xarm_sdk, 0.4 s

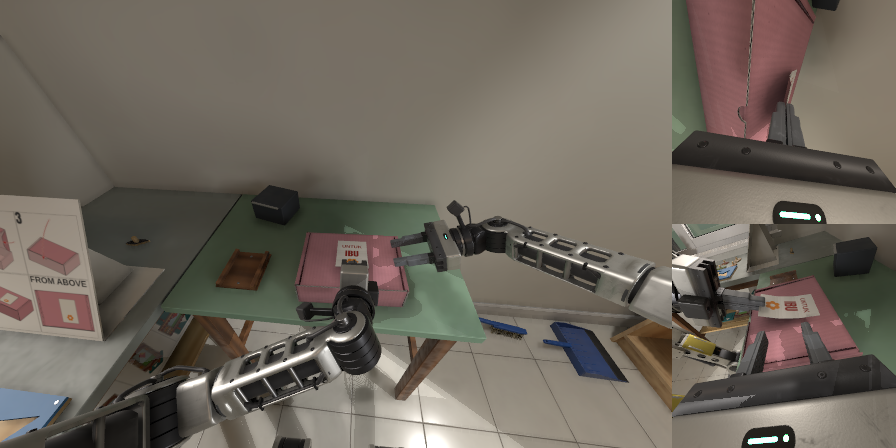R 486 -115 108, -1 94 -33, 100 1 0, 47. L 441 -10 100, 91 0 -40, 40 0 91, 0. Base. Head 4 41. Camera 124 6 505, 75 5 -66, 7 -100 0
right.set_servo_cartesian([486.2, -114.6, 107.7, 179.5, -70.9, 91.0])
right.set_gripper_position(366)
left.set_servo_cartesian([440.6, -9.5, 100.0, 113.8, -0.1, 90.2])
left.set_gripper_position(1)
base.move(0.0, 0.0, 0.0)
head.move(3.9, 41.2)

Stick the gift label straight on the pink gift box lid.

right.set_servo_cartesian([511.7, -76.1, 114.1, 178.2, -55.5, 91.7])
left.set_servo_cartesian([438.6, -9.7, 93.0, 113.9, -0.1, 90.1])
left.set_gripper_position(0)
